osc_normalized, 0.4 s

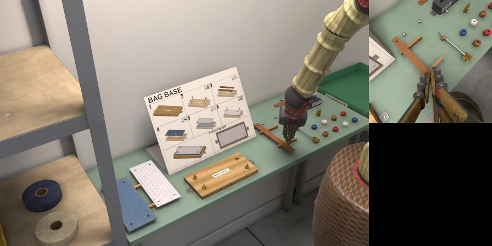R 397 -245 80, 18 -44 -88, -92 -39 0, 2. Base. Camera 42 965 975, 47 -68 -57, -84 -54 -4

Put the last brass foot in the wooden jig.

[0.335, 0.420, 0.026, -0.005, 0.002, 0.312, 1.00, 0.000, 0.000, 0.000]
